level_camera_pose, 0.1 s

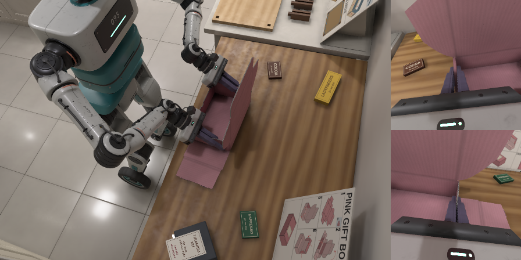R -13 1104 538, 75 58 -32, -40 0 -92, 2. L 77 1072 762, 73 60 -32, -40 0 -92, 8. Base. Camera 1133, -9 87 48, 99 10 0
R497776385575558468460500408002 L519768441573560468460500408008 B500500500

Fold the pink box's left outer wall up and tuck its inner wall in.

R496779385576558469462500408000 L520772441573562470461501408008
